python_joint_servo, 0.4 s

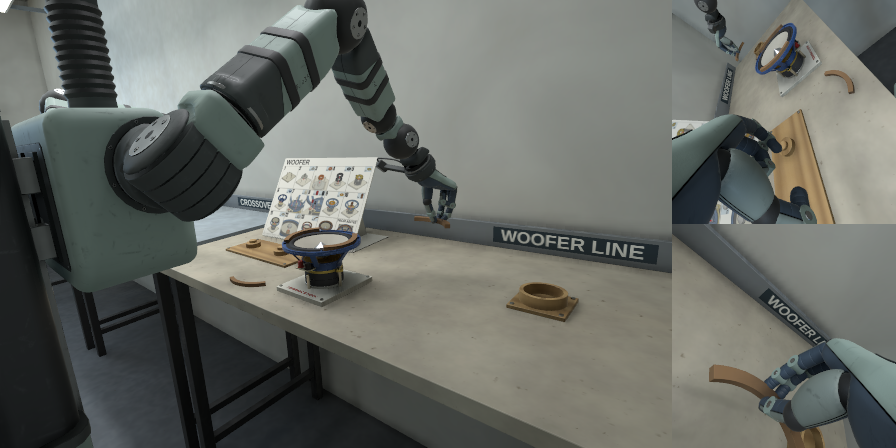R joints 133 8 17 89 32 -5 8, 624 -229 150, 2 -2 -100, 92 -38 3, 6, tips 14 28 104, 21 46 106, 6 46 105, -8 36 47. L joints 170 64 0 102 39 -49 -122, 412 380 170, 1 0 -100, -34 94 0, 27, tips 13 -12 91, 13 -66 92, 5 -37 62, -9 -34 55. Torso joints 742. Base. Camera -133 -640 351, 70 67 -23, 68 -73 -7
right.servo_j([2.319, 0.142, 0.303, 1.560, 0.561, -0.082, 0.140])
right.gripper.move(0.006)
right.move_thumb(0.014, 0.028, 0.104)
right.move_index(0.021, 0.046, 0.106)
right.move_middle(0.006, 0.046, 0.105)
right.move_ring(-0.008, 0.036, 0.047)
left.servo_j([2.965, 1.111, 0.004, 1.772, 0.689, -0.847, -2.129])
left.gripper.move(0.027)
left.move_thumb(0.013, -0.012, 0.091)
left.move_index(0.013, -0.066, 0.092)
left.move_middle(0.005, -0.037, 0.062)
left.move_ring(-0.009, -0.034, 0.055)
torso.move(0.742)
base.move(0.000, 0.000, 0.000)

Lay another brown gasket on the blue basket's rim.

right.servo_j([2.313, 0.146, 0.300, 1.552, 0.556, -0.085, 0.135])
right.gripper.move(0.000)
right.move_thumb(0.016, 0.038, 0.101)
right.move_index(0.019, 0.039, 0.103)
right.move_middle(0.005, 0.043, 0.104)
right.move_ring(-0.008, 0.035, 0.047)
left.servo_j([2.953, 1.107, 0.015, 1.773, 0.684, -0.844, -2.120])
left.move_index(0.013, -0.066, 0.091)
left.move_ring(-0.009, -0.033, 0.055)
base.move(-0.056, 0.079, 0.000)
